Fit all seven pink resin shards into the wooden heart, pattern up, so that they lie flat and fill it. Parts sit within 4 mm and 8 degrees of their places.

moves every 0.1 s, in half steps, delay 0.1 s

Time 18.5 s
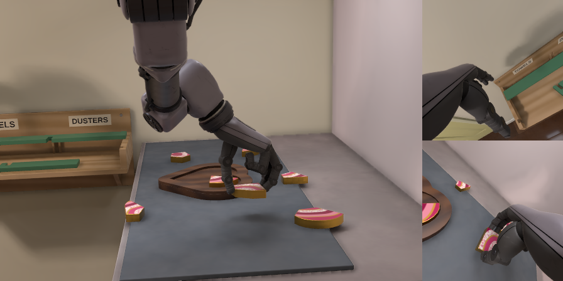C513 R514581510500600499596500529050t515512625i523577625m505577625r488542557l472539552e484491432 L305533622500600500507500400096t515512623i526395624m505394625r484394622l460398603e329503523

R488500549502444501500
R488500549502444501500
R484500547502444501500
R483500546500444500500
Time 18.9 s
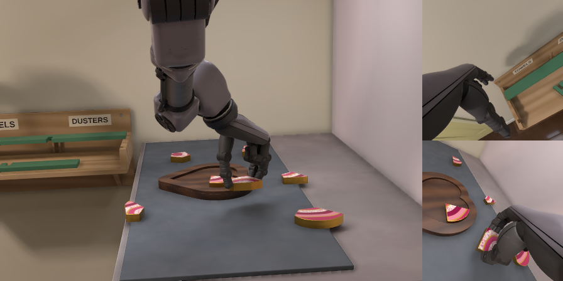C513 R511581522500600500571500571050t515512625i523577625m505577625r488542557l472539552e491492434 L305533622500600500507500400096t515512623i526395624m505394625r484394622l460398603e329503523

R481500545500444500500
R478498545502442501500
R477498544500442500500
R474500545500444500500
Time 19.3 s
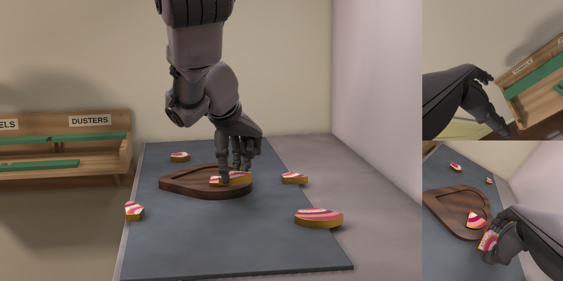C513 R507581530500600500540500592050t515512625i523577625m505577625r488542557l472539552e495493437 L305533622500600500507500400096t515512623i526395624m505394625r484394622l460398603e329503523

R470500543500444500500
R470498540500444500500
R467498541499444502500
R465500540499444502500
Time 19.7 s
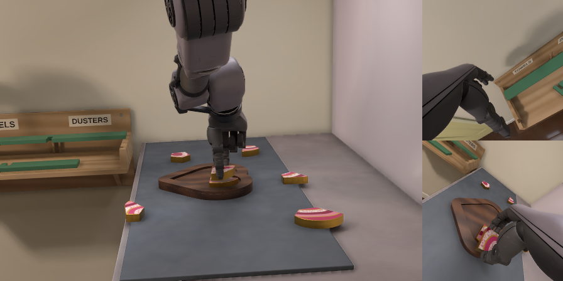C513 R499581541500600500494500600050t515512625i523577625m505577625r488542557l472539552e499498444 L305533622500600500507500400096t515512623i526395624m505394625r484394622l460398603e329503523

R463500540500442500500
R459500538500442500500
R458500537499442502500
R456500536499442502500
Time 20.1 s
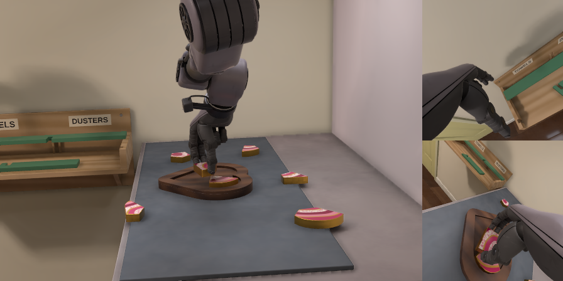C513 R492581548500600501457500590050t515512625i523577625m505577625r488542557l472539552e502502451 L305533622500600500507500400096t515512623i526395624m505394625r484394622l460398603e329503523

R459504531500448500500
R462506526498454499500
R471506519497466501500
R483506513499480502500
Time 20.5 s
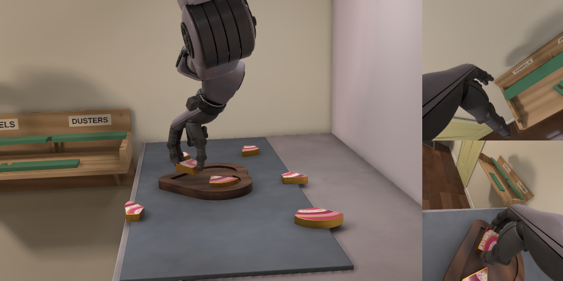C513 R483582555501600501427500569050t515512625i523577625m505577625r488542557l472539552e502508462 L305533622500600500507500400096t515512623i526395624m505394625r484394622l460398603e329503523

R492506505499490502500
hold
hold
hold
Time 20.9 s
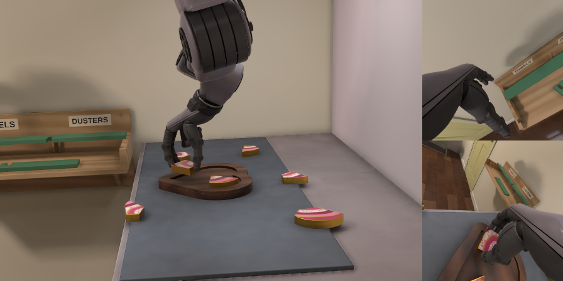C513 R481583556500600500423500564050t515512625i523577625m505577625r488542557l472539552e501510466 L305533622500600500507500400096t515512623i526395624m505394625r484394622l460398603e329503523

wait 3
R501502498
R501506498
R500508500500502500500
R500508500
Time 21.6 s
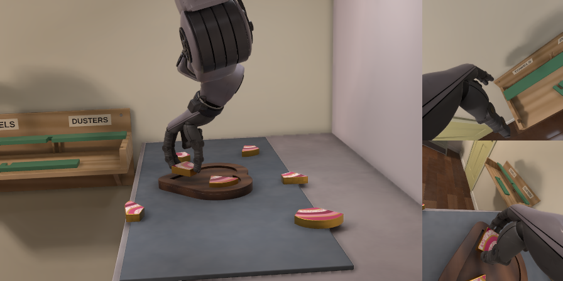C513 R482584556500600500423500564050t515512625i523577625m505577625r488542557l472539552e501510466 L305533622500600500507500400096t515512623i526395624m505394625r484394622l460398603e329503523

R500510500
R500512500
R499514502
R498512499
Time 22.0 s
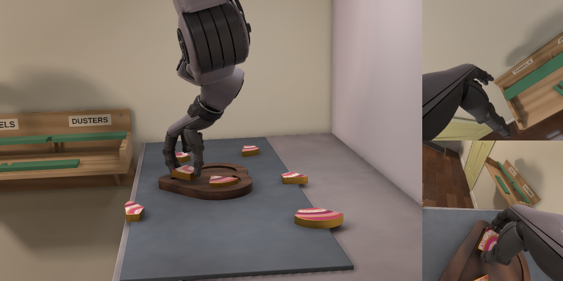C513 R482586556500600500424500565050t515512625i523577625m505577625r488542557l472539552e500511467 L305533622500600500507500400096t515512623i526395624m505394625r484394622l460398603e329503523

R496508500
R496504500
R496502500
R498502499
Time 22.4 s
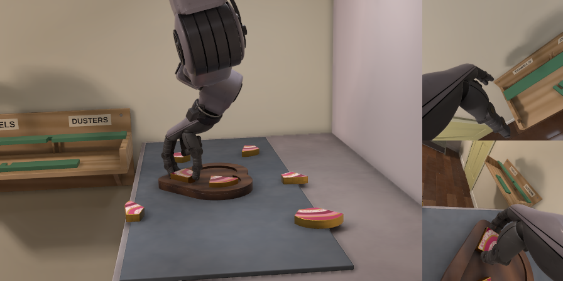C513 R481588556500600500424500565050t515512625i523577625m505577625r488542557l472539552e499511467 L305533622500600500507500400096t515512623i526395624m505394625r484394622l460398603e329503523

hold
hold
hold
Rt500504500i500498500m500498500
R500502500t501500500i500499500m500499500
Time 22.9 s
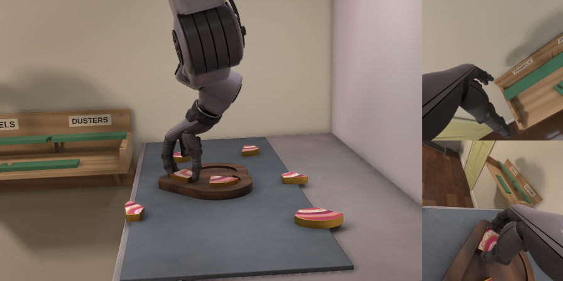C513 R481588556500600500424500565050t515512625i523577625m505577625r488542557l472539552e498511467 L305533622500600500507500400096t515512623i526395624m505394625r484394622l460398603e329503523

Rt500499500i500501500m500501500
hold
Rt500499500i500502500m500502500
Ri500502500m500502500
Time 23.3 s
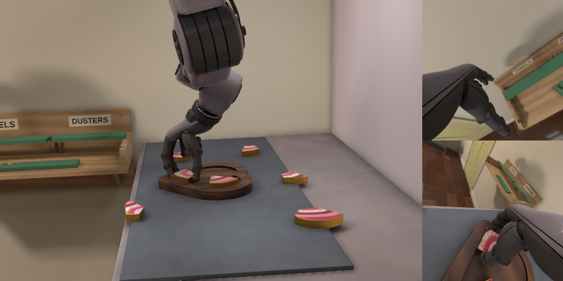C513 R481588556500600500424500565053t515510625i523578625m505578625r488542557l472539552e498511467 L305533622500600500507500400096t515512623i526395624m505394625r484394622l460398603e329503523

R500498500t500498500i500503500m500503500
R500488500t500496500i501508500m500508500r500500501l500500501
R498476499t500496500i501508500m500508500r500499505l500499504
R493472488500494500500t500498500i500505500m500505500r500498506l500499505
R487474473500486500500i500501500r500499505l500499505
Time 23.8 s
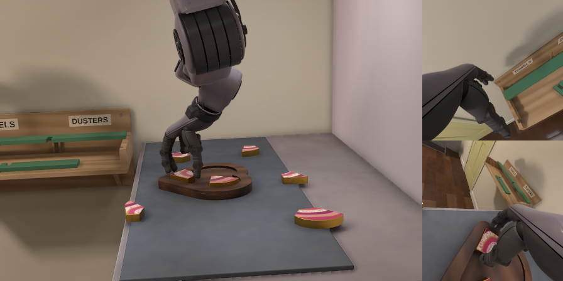C513 R481585556500600500424500565063t515507625i524586625m505585625r488541559l473539554e499511466 L305533622500600500507500400096t515512623i526395624m505394625r484394622l460398603e329503523

R477482454500476500500t500501500r500500504
R467490436500468500500r500500503
R458494421500458500500l500500501
R454498409500452500500
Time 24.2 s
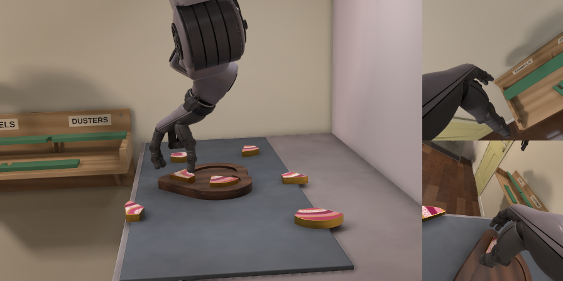C513 R476581546500600500414500551065t515507625i524587625m505586625r489540565l473538558e498508460 L305533622500600500507500400096t515512623i526395624m505394625r484394622l460398603e329503523

R452504403500450500500
R453508406499452502500
R456514413497454501500
R462520426498460499500
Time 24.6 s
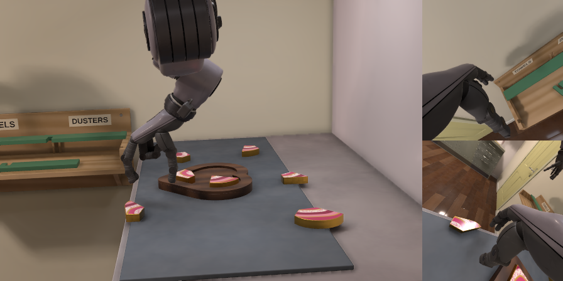C513 R466582526500600501401500517065t515507625i524587625m505586625r489540566l473538559e488505450 L305533622500600500507500400096t515512623i526395624m505394625r484394622l460398603e329503523

R472524447500472500500
R482522465499484502500
R492514486497492501500
hold
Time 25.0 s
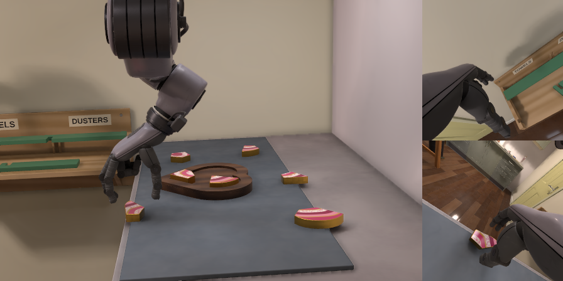C513 R459586513500600500400500494065t515507625i524587625m505586625r489540566l473538559e476504446 L305533622500600500507500400096t515512623i526395624m505394625r484394622l460398603e329503523

hold
R501500498
hold
hold
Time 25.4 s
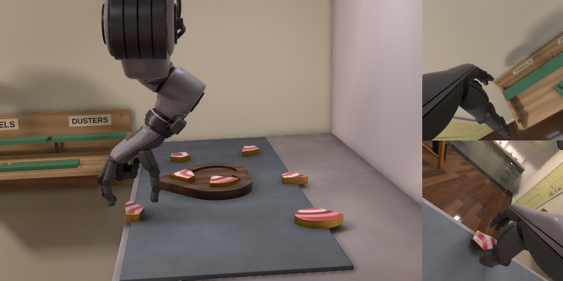C513 R459587513500600500400500493065t515507625i524587625m505586625r489540566l473538559e476504447 L305533622500600500507500400096t515512623i526395624m505394625r484394622l460398603e329503523

hold
R501512498t500502500i500497500m500497500
R501522498t500506500i499493500m500493500
R500522500t500509500i499491500m500490500
R500516500t500511500i499490500m500489500
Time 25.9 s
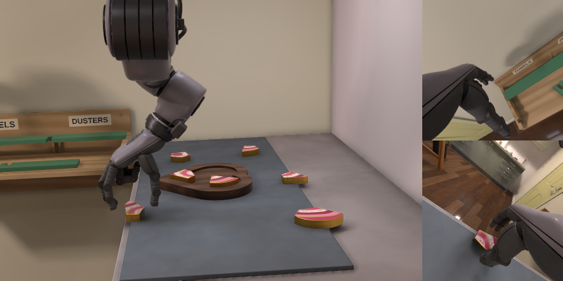C513 R459589513500600500400500493059t515509625i524583626m505583625r489540566l473538559e477504447 L305533622500600500507500400096t515512623i526395624m505394625r484394622l460398603e329503523

R500510500t500510500i499490500m500489500
Rt500510500i499489500m500490500
Rt500509500i499494500m500495500
Rt500500499i500499500m500499500
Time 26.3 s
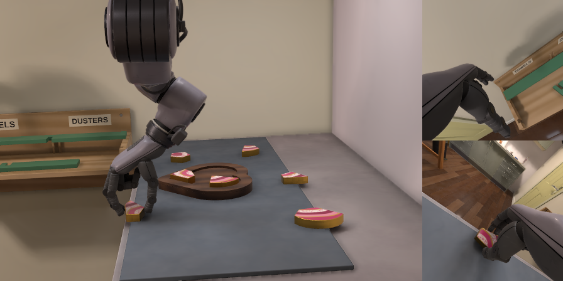C513 R459592512500600500400500493035t515521625i523570626m505571626r489540566l473538559e477505448 L305533622500600500507500400096t515512623i526395624m505394625r484394622l460398603e329503523

Rt500505498i500499499m500497498r500500499
R500502500t500507498i500497499m500495498r500500497l500500497
hold
Rt501508499i500497499r500500497
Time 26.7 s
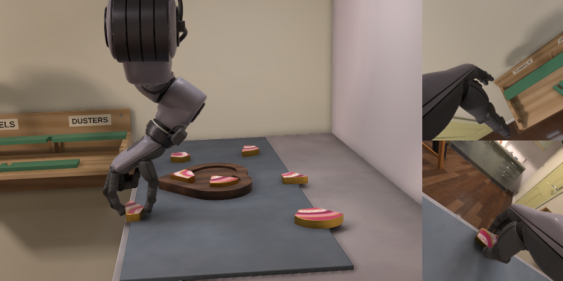C513 R459592512500600500400500493033t515521624i522569625m505570625r489540564l473538557e477505448 L305533622500600500507500400096t515512623i526395624m505394625r484394622l460398603e329503523

Rr500500497l500500498
Rl500500498
Ri500497500m500495499r500500497l500500498
hold
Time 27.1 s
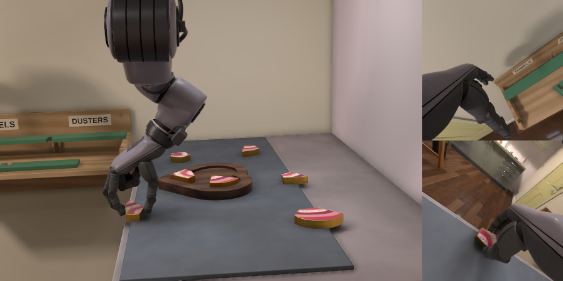C513 R459592512500600500400500493033t515521624i522569625m505570625r489540561l473538555e477505448 L305533622500600500507500400096t515512623i526395624m505394625r484394622l460398603e329503523

R500498500t500507499r500501498l500501498
R500486500
R501470503
R505460510500506500500r500501499l500501499
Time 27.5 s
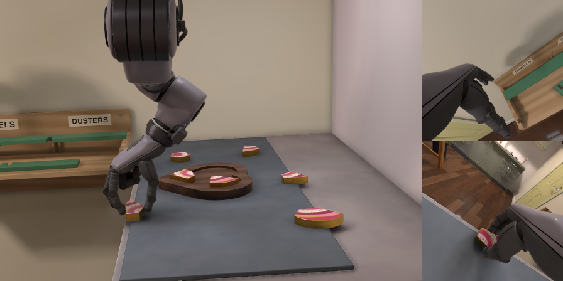C513 R459590513500600500400500493033t515521624i522568625m505570625r488541558l473539553e477505448 L305533622500600500507500400096t515512623i526395624m505394625r484394622l460398603e329503523

R512456522500512500500
R525466539500518500500
R533480556500526500500
R541490573500534500500
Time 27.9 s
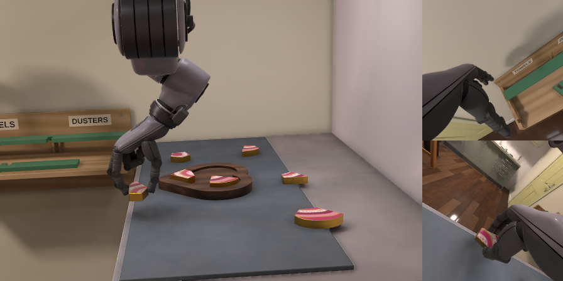C513 R463582519500600500400500504033t515521624i522568625m505570625r488542557l472540552e485504448 L305533622500600500507500400096t515512623i526395624m505394625r484394622l460398603e329503523

R542498579500536500500
R546500584500540500500
R546500584500540500500
R546500584503540499500
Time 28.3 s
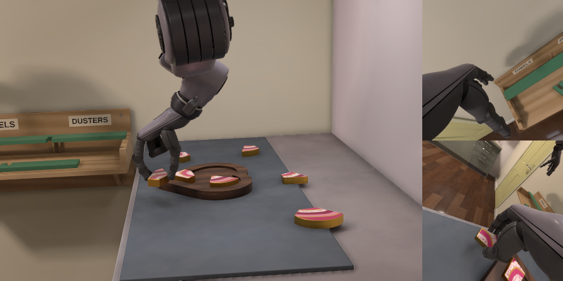C513 R472581536500600499405500532033t515521624i522568625m505570625r488542557l472540552e498507457 L305533622500600500507500400096t515512623i526395624m505394625r484394622l460398603e329503523

R544500583503540499500
R546500581501538498500
R546500581501538498500
R542504576500536500500
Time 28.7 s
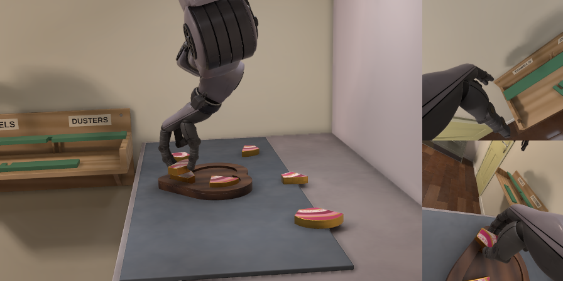C513 R481581552500600499417500555033t515521624i522568625m505570625r488542557l472540552e504509465 L305533622500600500507500400096t515512623i526395624m505394625r484394622l460398603e329503523

R537506569500532500500
R525508547503522499500
R515508529503514499500
R509506513501506498500
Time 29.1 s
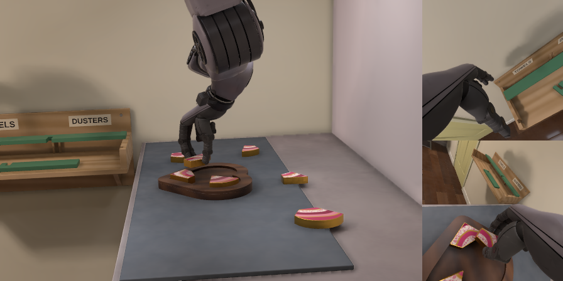C513 R489583567499600500433500574033t515521624i522568625m505570625r488542557l472540552e506511474 L305533622500600500507500400096t515512623i526395624m505394625r484394622l460398603e329503523

R502500504
hold
hold
hold
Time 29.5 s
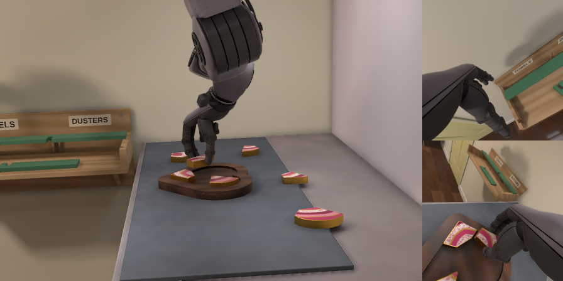C513 R490583568500600500433500575033t515521624i522568625m505570625r488542557l472540552e505511475 L305533622500600500507500400096t515512623i526395624m505394625r484394622l460398603e329503523

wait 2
R500504500
R499506502
R499508502
R499508502
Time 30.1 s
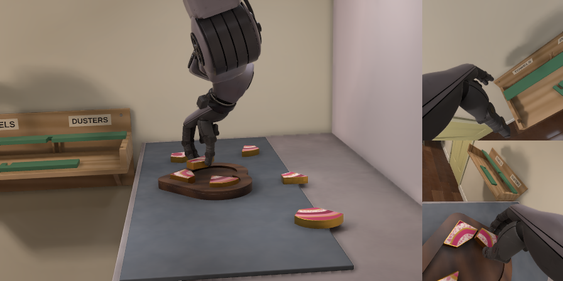C513 R490584569500600500433500575033t515521624i522568625m505570625r488542557l472540552e505512475 L305533622500600500507500400096t515512623i526395624m505394625r484394622l460398603e329503523

R500510500
R500512500
R497514501
R494512501500498500500
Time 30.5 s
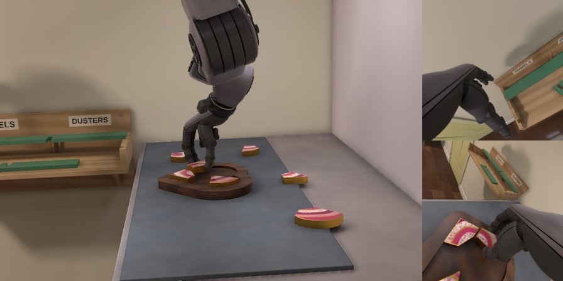C513 R490586569500600500433500575033t515521624i522568625m505570625r488542557l472540552e504512476 L305533622500600500507500400096t515512623i526395624m505394625r484394622l460398603e329503523

R494508501500496500500
hold
hold
hold
R500502500t500504499i500499499m500497499
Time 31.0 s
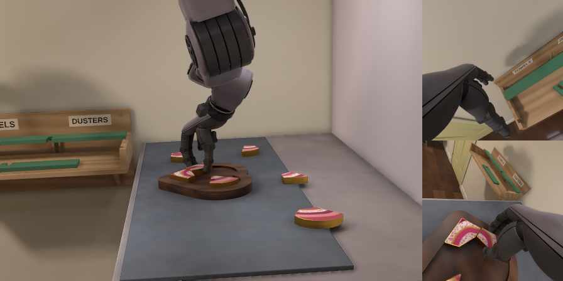C513 R489588569500600500432500573033t515521624i522568625m505570625r488542557l472540552e503513477 L305533622500600500507500400096t515512623i526395624m505394625r484394622l460398603e329503523

Rt500499500i500499500m500499500
Ri500501500m500501500
hold
Rt501500500i500502500m500502500
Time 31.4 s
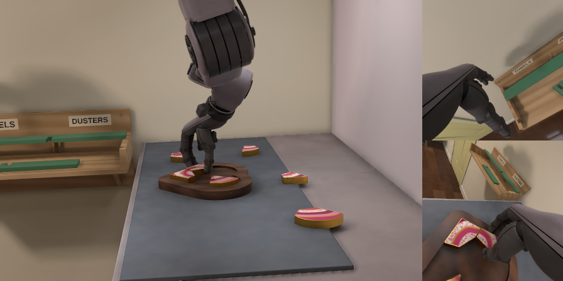C513 R489588569500600500432500573035t515519624i522568625m505570625r488542557l472540552e503513477 L305533622500600500507500400096t515512623i526395624m505394625r484394622l460398603e329503523

R500502500t500499500i500503500m500502500
Rt500496500i501506500m500505500
Rt500499500i500503501m500503501
R500492500t500497500i501506501m500506501
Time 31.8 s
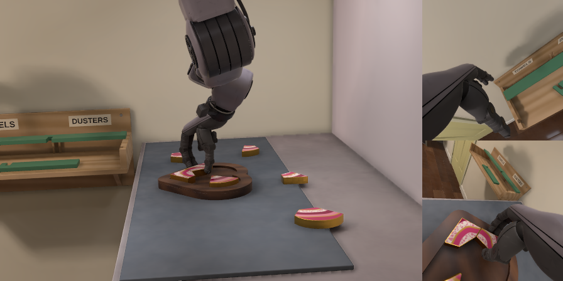C513 R489588569500600500432500573041t515517624i523572625m505574625r488542557l472540552e503513477 L305533622500600500507500400096t515512623i526395624m505394625r484394622l460398603e329503523

R500478500t500495500i501512500m500510500r500499504l500499504
R505472508500504500500t500492500i501512500m500510500r500499505
R510474518500510500500t500490500i501510500m500509500r500499506l500499505
R519478533500518500500t500489500i501508500m500508500r500499505l500499504
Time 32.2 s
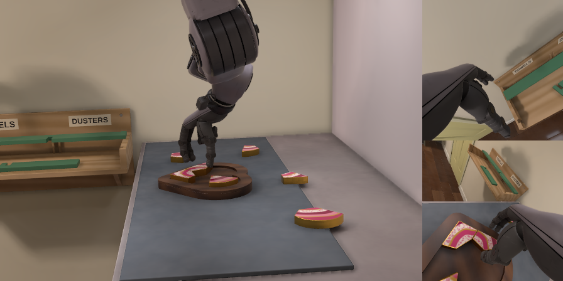C513 R490583571500600500435500576061t515509625i524585626m505585626r489541563l473538556e505512476 L305533622500600500507500400096t515512623i526395624m505394625r484394622l460398603e329503523

R527486550500528500500t500489500i501509500m500509500
R536492566500536500500t500489500i501510500m500510500
R543498575500540500500t500492500i501508500m500509500l500500501
R545500578500542500500t500496500
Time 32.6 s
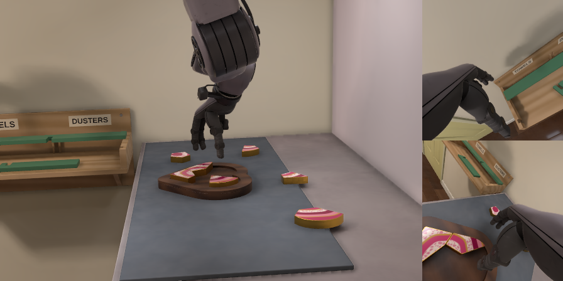C513 R496581582499600500452500588085t515496625i525596626m505596626r489540566l473538559e505513482 L305533622500600500507500400096t515512623i526395624m505394625r484394622l460398603e329503523

R544500580501544498500
R544500580501546498500
R544500580501546498500
R545500578501544498500
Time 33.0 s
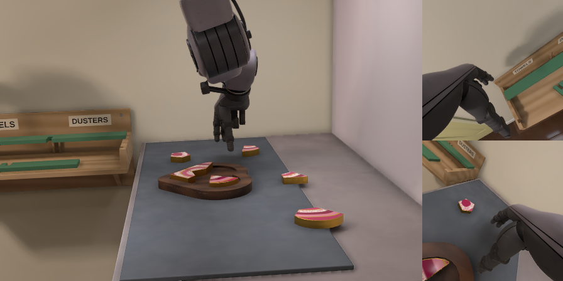C513 R507581601499600500488500599090t515494625i525599626m505599626r489540566l473538559e501516499 L305533622500600500507500400096t515512623i526395624m505394625r484394622l460398603e329503523

R544504580501544498500
R542512576499542497500
R537520569499538497500
R529524552501530498500
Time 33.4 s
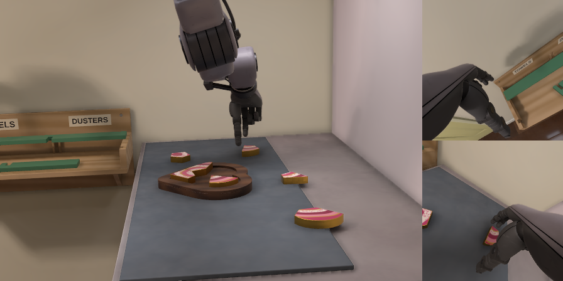C513 R516583617500600500518500598090t515494625i525599626m505599626r489540566l473538559e497514517 L305533622500600500507500400096t515512623i526395624m505394625r484394622l460398603e329503523

R519524533501518498500
R509518515501510498500
R503508507
hold
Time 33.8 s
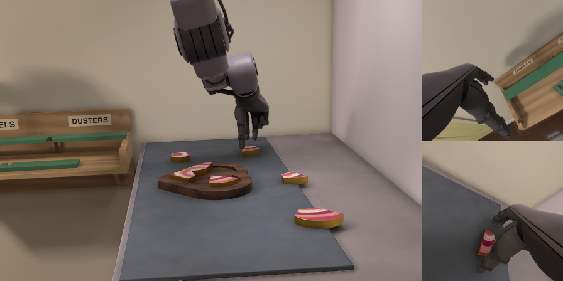C513 R519587622500600500528500596090t515494625i525599626m505599626r489540566l473538559e495513524 L305533622500600500507500400096t515512623i526395624m505394625r484394622l460398603e329503523

hold
hold
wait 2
R500512500t500501500i500499500m500498500
R500522500t500505500i500495500m500495500
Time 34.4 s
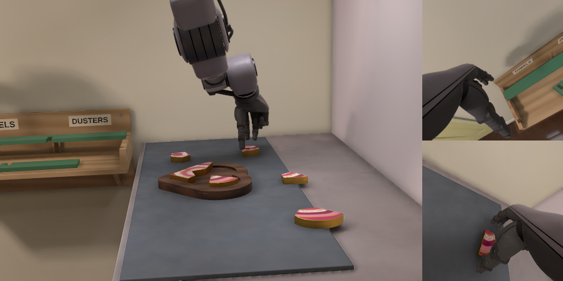C513 R519587622500600501528499596090t515494625i525599626m505599626r489540566l473538559e494513524 L305533622500600500507500400096t515512623i526395624m505394625r484394622l460398603e329503523

R498520499t500508500i499492500m500492500
R500514500t500510500i499491500m500490500
R500510500t500510500i499490500m500490500
R500506500t500510500i499490500m500489500
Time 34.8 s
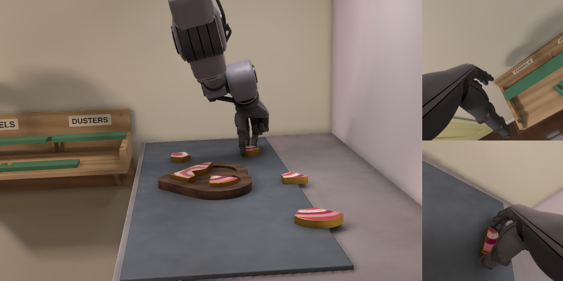C513 R519591622500600500528499596067t515505625i524587626m505588626r489540566l473538560e493512526 L305533622500600500507500400096t515512623i526395624m505394625r484394622l460398603e329503523

Rt500509500i499491500m500495500
R500502500t500497500i500501500m500500499
Rt500502499i500500499m500498499
Rt500506499i500499499m500496499r500500497l500500497
Rt500506500i500497500
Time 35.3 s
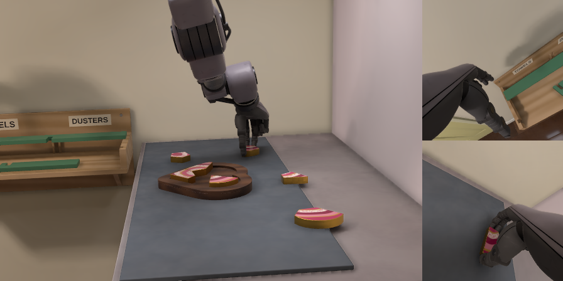C513 R519592622500600500528500596061t515507625i524584626m505584625r489540566l473538560e493512526 L305533622500600500507500400096t515512623i526395624m505394625r484394622l460398603e329503523

Rt500507500i500495500m500494500r500500497
Rr500500497l500500498
Rt500508500l500500498
Rr500500497l500500498
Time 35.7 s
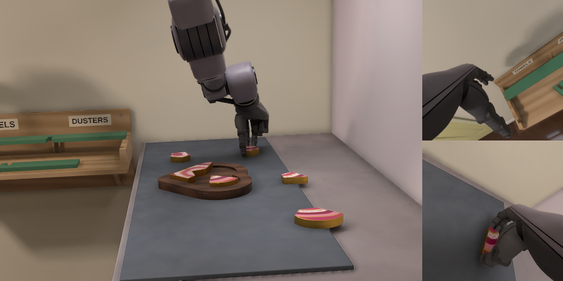C513 R519592622500600500528500596059t515508624i524582625m505582625r489540562l473538556e493512526 L305533622500600500507500400096t515512623i526395624m505394625r484394622l460398603e329503523

hold
R500498500r500501498l500501498
R500486500
R499472497500498500500
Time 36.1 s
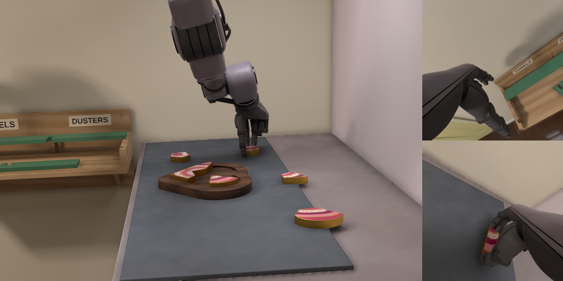C513 R519591622500600500528500596059t515508624i524582625m505582626r488541558l473538553e494512526 L305533622500600500507500400096t515512623i526395624m505394625r484394622l460398603e329503523

R497460486499492502500t501508500i500497500m500495499r500501499l500501499
R495456471497484501500
R492466450498472499500
R484478428500460500500
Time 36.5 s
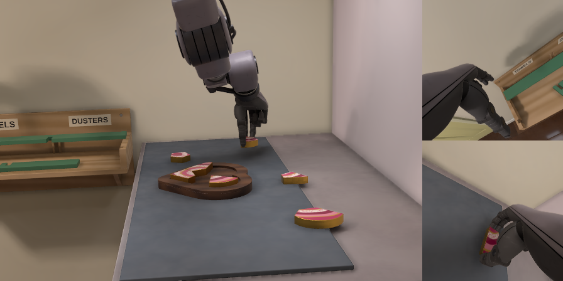C513 R518584619500600500522500598059t515508624i524582625m505582625r488542558l472539552e497514519 L305533622500600500507500400096t515512623i526395624m505394625r484394622l460398603e329503523

R479492411500452500500
R477498402499446502500
R476500397499442502500
R478502396501442503500
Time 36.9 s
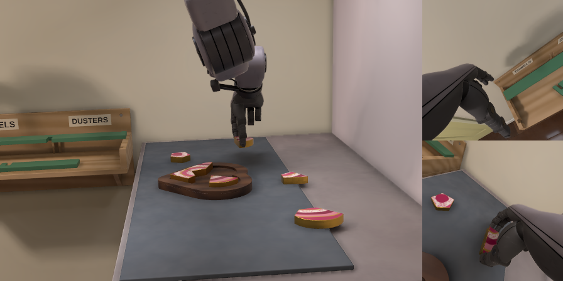C513 R514581601501600500487500599059t515508624i524582625m505582625r488542557l472540552e506514499 L305533622500600500507500400096t515512623i526395624m505394625r484394622l460398603e329503523

R478502396499442502500
R478502396499440502500
R477502395499440502500
R478502396499442502500
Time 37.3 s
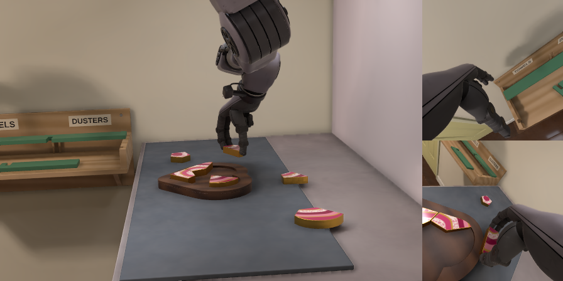C513 R509581578501600500446500584059t515508624i524582625m505582625r488542557l472540552e518507482 L305533622500600500507500400096t515512623i526395624m505394625r484394622l460398603e329503523

R480504402499446502500
R483508415499454502500
R488510440499466502500
R493510462499478502500
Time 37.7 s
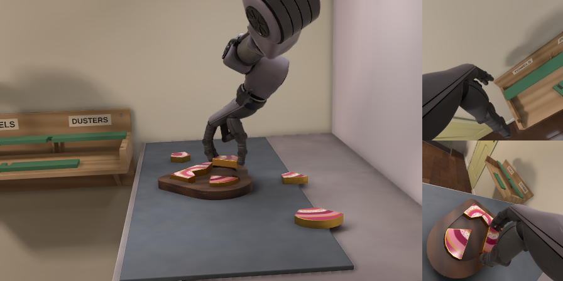C513 R504582556501600501416500554059t515508624i524582625m505582625r488542557l472540552e527498472 L305533622500600500507500400096t515512623i526395624m505394625r484394622l460398603e329503523

R498506485
R500502496
hold
Rt499508500
R500500500
